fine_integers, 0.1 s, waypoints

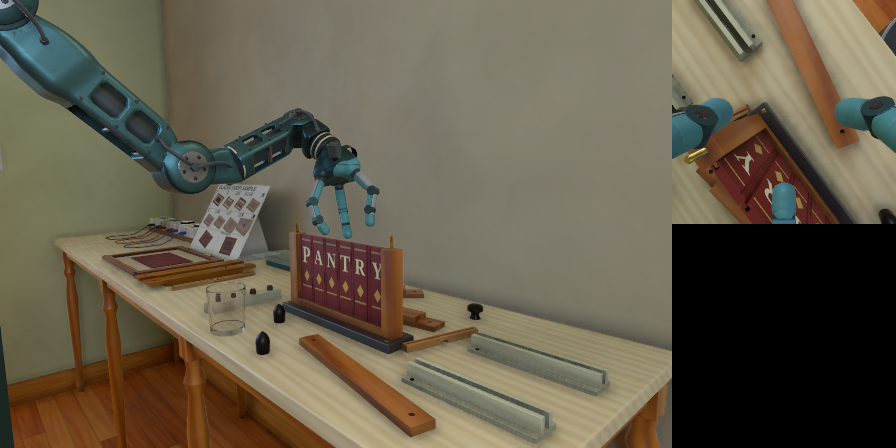R 527 271 249, 19 -33 -92, -89 35 -31, 78, tips 0 -47 153, 41 24 153, -41 23 153. Base. Camera 600 -591 364, -11 99 -13, 99 11 -2
52725,27137,24881,16773,-25613,6092,7774,0,-4730,15278,4090,2361,15253,-4069,2349,15260,0,0,0

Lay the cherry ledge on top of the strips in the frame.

53017,27168,24706,16631,-25628,6126,7805,0,-4815,15241,4135,2421,15248,-4111,2402,15247,-51,0,-6
